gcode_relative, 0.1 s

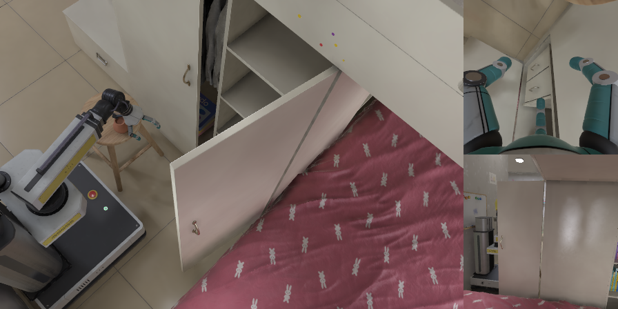R 553 9 565, 27 -37 -89, 96 16 23, 103, tips 0 -60 146, 51 30 147, -51 30 147. Camera 64 -782 2356, 34 22 -91, 69 -72 9

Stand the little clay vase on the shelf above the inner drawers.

G91 G1 X-8.5 Y21.5 Z1.3 A-1.1 B-0.2 C-1.8 S103.7
